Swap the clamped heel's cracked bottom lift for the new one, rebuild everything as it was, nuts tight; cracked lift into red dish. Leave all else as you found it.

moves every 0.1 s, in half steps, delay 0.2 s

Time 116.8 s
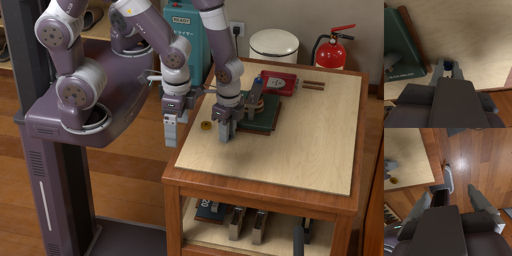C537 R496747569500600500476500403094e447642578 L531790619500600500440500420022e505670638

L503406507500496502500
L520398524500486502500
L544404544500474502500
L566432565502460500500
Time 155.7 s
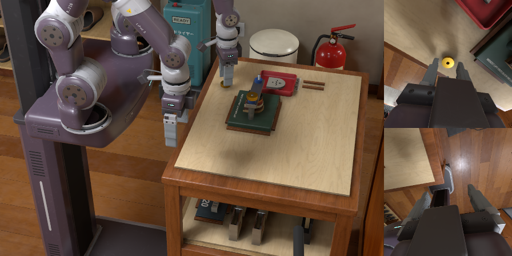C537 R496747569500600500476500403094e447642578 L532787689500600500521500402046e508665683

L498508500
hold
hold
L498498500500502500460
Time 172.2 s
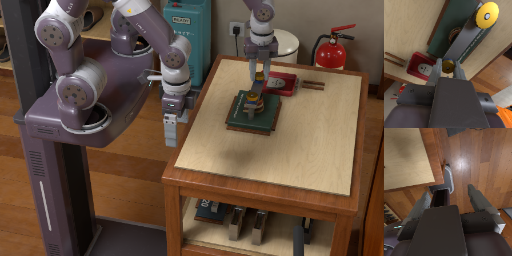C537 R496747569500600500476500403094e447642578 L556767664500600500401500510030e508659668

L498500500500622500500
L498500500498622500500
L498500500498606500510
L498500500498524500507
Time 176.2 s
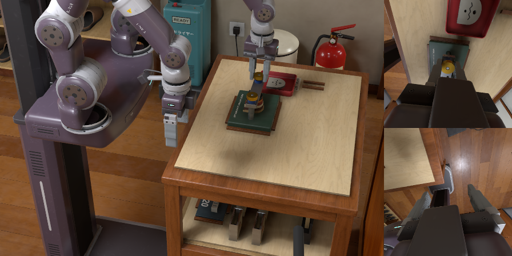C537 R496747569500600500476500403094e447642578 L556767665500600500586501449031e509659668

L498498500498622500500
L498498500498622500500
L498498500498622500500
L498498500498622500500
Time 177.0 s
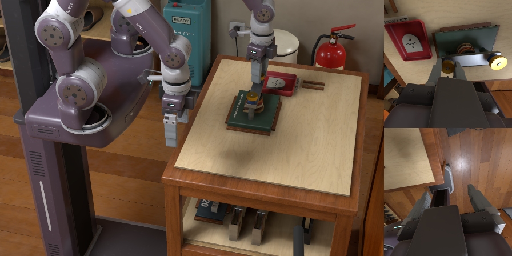C537 R496747569500600500476500403094e447642578 L556767664500600501431501428031e508659668

L498498500500622500500
L498498500500624500500
L498498500500622500500
L498498500500622500500
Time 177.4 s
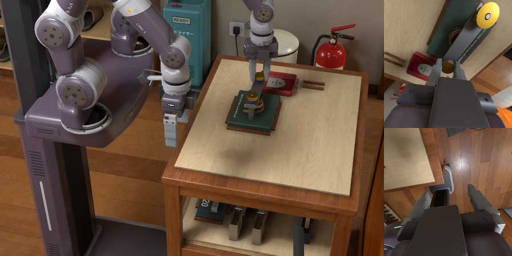C537 R496747569500600500476500403094e447642578 L556767664500600500401500510031e508659668

L498498500500622500500
L498498500498622500500
L498498500498606500510
L498498500500522500507
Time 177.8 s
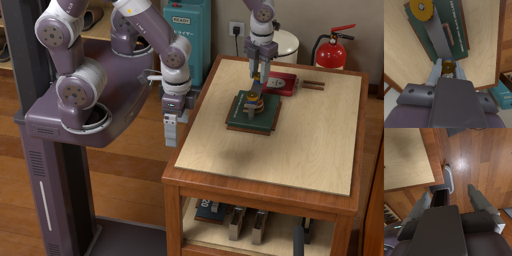C537 R496747569500600500476500403094e447642579 L556767664500600500446500584031e509660668

L498498500500432500500
L498500500500386500500
L498500502500378500500
L498498502500378500500
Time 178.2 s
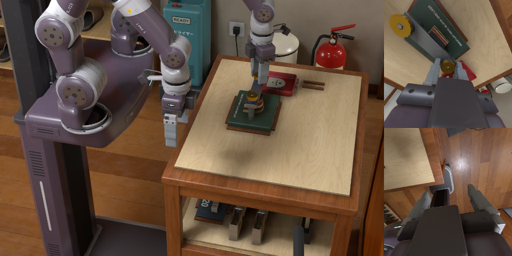C537 R496747569500600500476500403094e447642578 L556767664500600500453500588038e509660668

L498498500500378500500
L498498500500378500500
L498498500500378500500
L498498500500378502500
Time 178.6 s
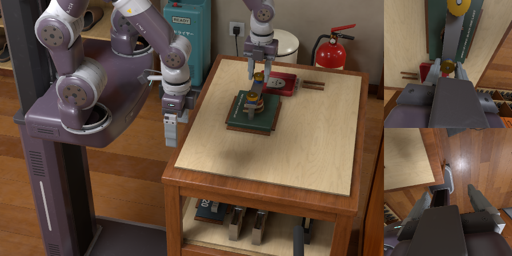C537 R496747569500600500476500403094e447642578 L556767665500600500400500507038e509660668

L498498500502378502500
L498498500502378500500
L498498500500378500500
L498498500500378500500
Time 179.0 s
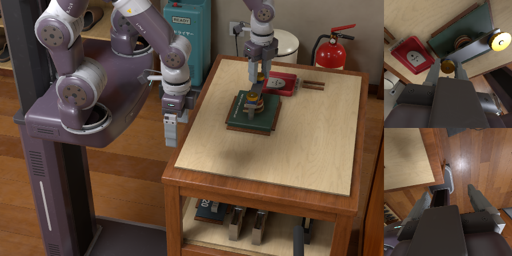C537 R496747569500600500476500403094e447642578 L556767665500600500432500426038e509660668

L498498502500378500500
L498498500500378500500
L498498500500378500500
L498498500500376502500
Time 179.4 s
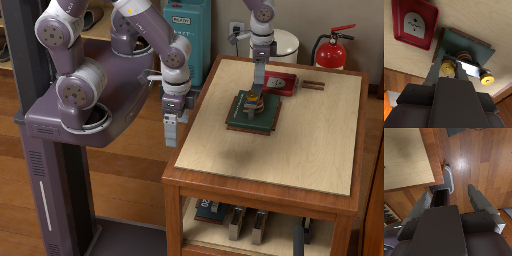C537 R496747569500600500476500403094e447642578 L556767665500600500515500401038e509659668

L498498500500378502500
L498498500502378500500
L498498500502378500500
L498498500500378500500
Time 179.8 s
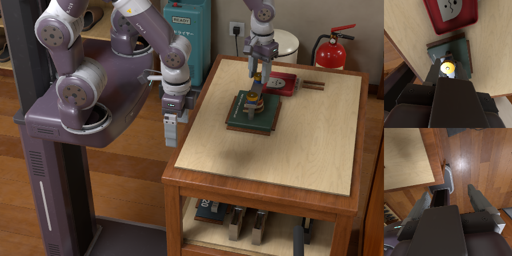C537 R496747569500600500476500403094e447642578 L556767664500600500587500451038e509660668

L498498502500378500500
L498498502502378500500
L498498500502378500500
L498500500500378500500
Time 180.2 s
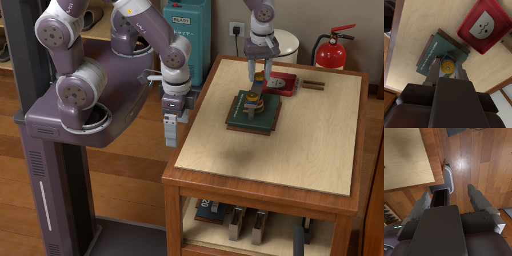C537 R496747569500600500476500403094e447642578 L556767665500600500593500538038e509660668

L498498500500394500483
L498498500500480500500
L498498500500570498500
L498498500500614498500
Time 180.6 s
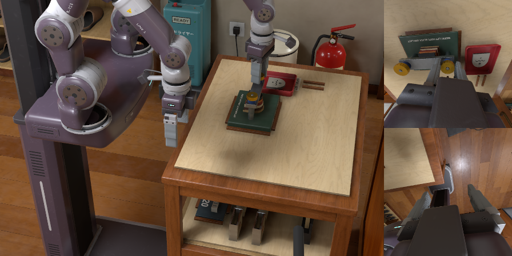C537 R496747569500600500476500403094e447642578 L556767664500600499540501592030e509660668

L498498500500620498500
L498498500500622500500
L498498500498622500500
L498498500498622500500
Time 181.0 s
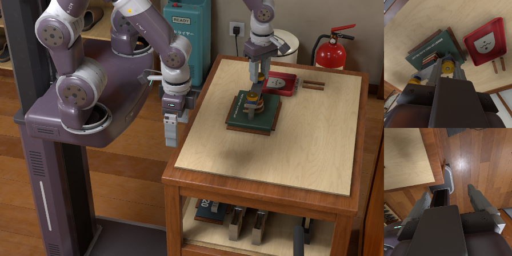C537 R496747569500600500476500403094e447642579 L556767665500600500594500535030e509660668

L498498500498622500500
L498498500498622500500
L498498500498624500500
L498498500498620498500
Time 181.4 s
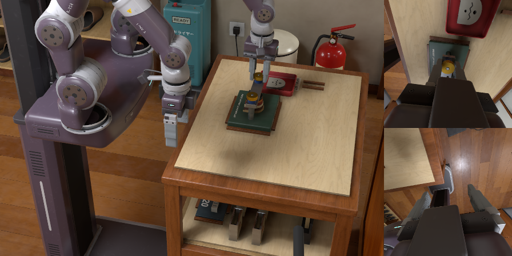C537 R496747569500600500476500403094e447642578 L556768665500600500585500448030e509660668

L498498500498622498500
L498498500498620500500
L498498500498622500500
L498498500498622500500
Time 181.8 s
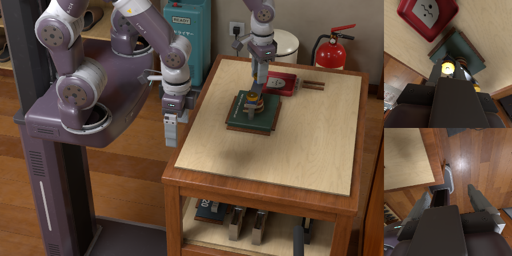C537 R496747569500600500476500403094e447642578 L556768665500600501513501401030e509660668

L498498500498622500500
L498498500498622500500
L498498500498618500500
L498498500498606500500
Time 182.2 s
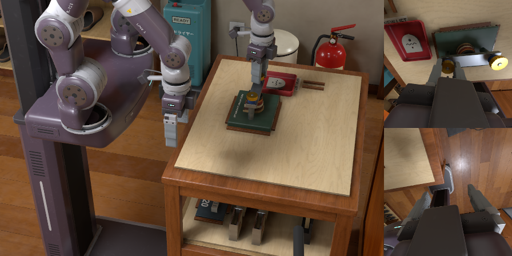C537 R496747569500600500476500403094e447642578 L556768664500600501430501428030e509660668

L498498500498592502500
L498498500498582502500
L498498502498582500500
L498498502500584500500
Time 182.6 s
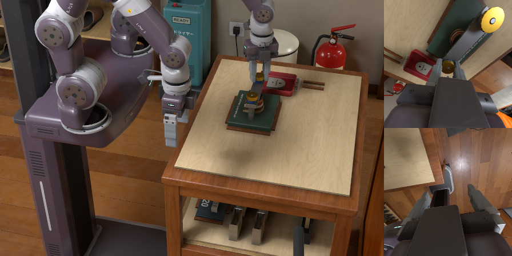C537 R496747569500600500476500403094e447642578 L556768664500600500400500494030e509660668

L498498500500490500500
hold
hold
hold
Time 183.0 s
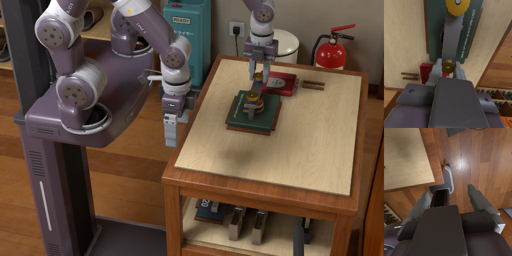C537 R496747569500600500476500403094e447642578 L556768665500600500401500514030e509660668

hold
L498498500500520500500
L498498500500542500500
L498498500500554500500
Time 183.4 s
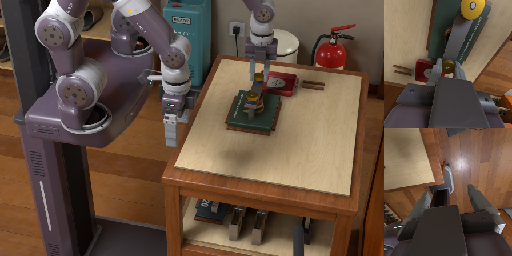C537 R496747569500600500476500403094e447642579 L556768664500600500401500514030e509660668

L498498500500554500500
L498498500500538500500
hold
hold
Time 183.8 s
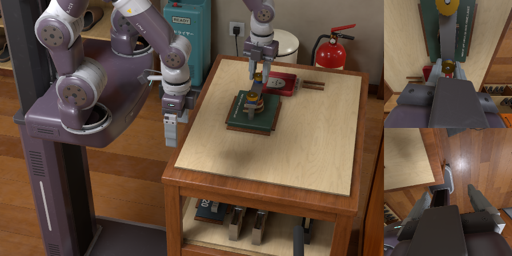C537 R496747569500600500476500403094e447642578 L556768664500600500412500547031e509660668

L498498500500504500515
hold
hold
hold
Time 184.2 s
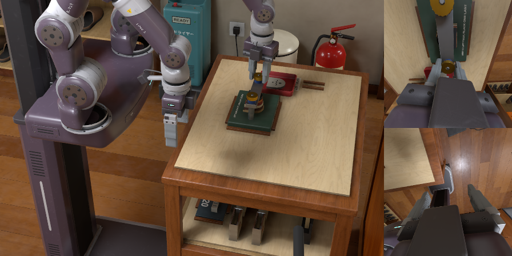C537 R496747569500600500476500403094e447642578 L556768664500600500413500549046e509660668

L498494500
L498478500
L497458504
L491432519
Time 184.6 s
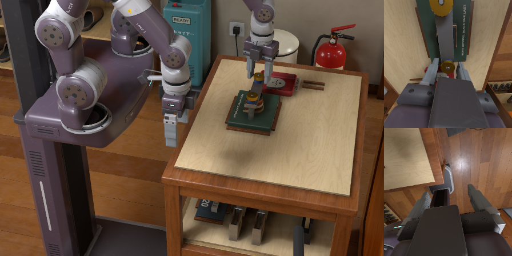C537 R496747569500600500476500403094e447642578 L556766664500600500413500550046e508659668

L481416540500500500524
L471428568
L464456585
L469480576
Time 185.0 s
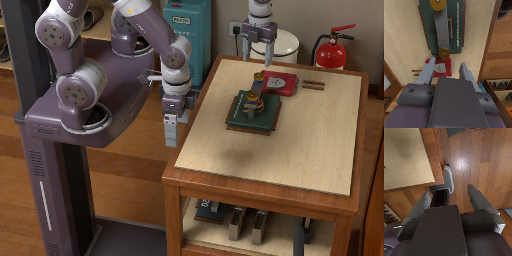C537 R496747569500600500476500403094e447642578 L553751672500600500413500550070e498651672

L479492553
L488498526
L494500509
hold
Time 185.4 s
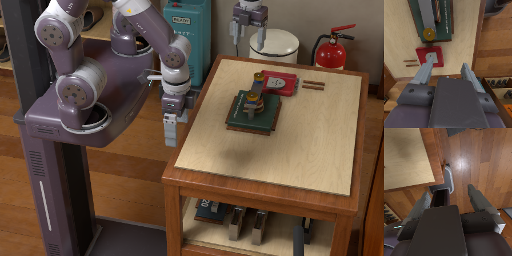C537 R496747569500600500475500403094e447642578 L548749684500600500413500550070e494649677

hold
hold
hold
hold
